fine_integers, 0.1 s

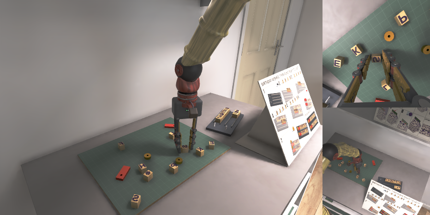R 618 -158 39, 0 -1 -100, 67 74 0, 34. Base. Camera 307 345 445, 59 -70 -40, -77 -64 -1
61785,-15837,3909,11219,29309,-87,3354,0,0,0

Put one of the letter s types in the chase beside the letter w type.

61806,-15818,3901,11208,29290,-89,2057,23,5,2
